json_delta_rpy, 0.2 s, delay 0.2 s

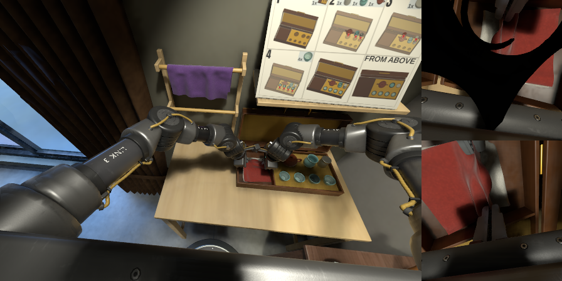R 562 -236 59, 30 0 -95, 95 -2 30, 3. L 564 -141 60, 26 -43 -87, -95 2 -30, 3. Base. Head 5 52. Camera 126 5 758, 62 5 -78, 8 -100 0

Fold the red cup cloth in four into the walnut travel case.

{"right": {"position": {"x": 7.3, "y": 0.6, "z": -7.1}, "grip": 0.04}, "left": {"position": {"x": 6.6, "y": 0.6, "z": -6.4}, "grip": 0.04}}
